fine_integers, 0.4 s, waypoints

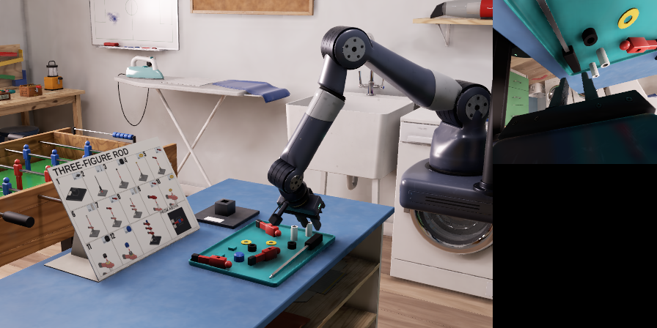R 381 209 817, -1 -65 -76, 100 -2 0, 28. Base. Camera -308 1640 1407, 51 -82 -26, -85 -53 0
38123,20864,81652,18312,17933,-6718,2842,0,0,0

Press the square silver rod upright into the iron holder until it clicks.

38178,21078,80293,17851,18048,-6693,2842,26,-1,1
